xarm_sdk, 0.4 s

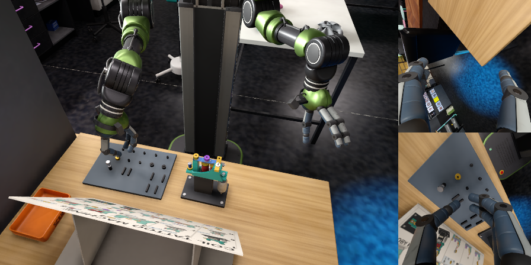R 503 -156 935, -4 5 -100, -84 54 5, 15, tips 0 -17 145, 12 15 146, -12 16 146. L 413 403 1009, 61 33 -72, -63 -34 -70, 126, tips 0 75 145, 12 -74 147, -12 -74 147. Base. Camera 952 165 1533, -68 -13 -72, -20 98 1
right.set_servo_cartesian([502.9, -155.6, 934.6, 176.9, 1.1, -122.9])
right.set_gripper_position(102)
right.move_thumb(0.0, -16.8, 145.1)
right.move_index(11.5, 15.3, 146.4)
right.move_middle(-11.5, 15.6, 146.2)
left.set_servo_cartesian([412.8, 403.3, 1008.7, -136.0, 0.1, -61.4])
left.set_gripper_position(850)
left.move_thumb(0.0, 75.2, 145.4)
left.move_index(11.5, -74.0, 146.5)
left.move_middle(-11.5, -74.0, 146.5)
base.move(0.0, 0.0, 0.0)

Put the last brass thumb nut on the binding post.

right.set_servo_cartesian([494.1, -194.1, 910.0, 177.0, 0.4, -124.0])
right.set_gripper_position(98)
right.move_thumb(0.0, -16.8, 145.0)
right.move_index(11.5, 15.5, 146.5)
right.move_middle(-11.5, 15.3, 146.1)
left.set_servo_cartesian([412.8, 403.4, 1008.7, -136.0, 0.2, -61.4])
left.move_index(11.5, -74.1, 146.5)
left.move_middle(-11.5, -74.1, 146.5)
base.move(0.0, -0.1, 0.0)
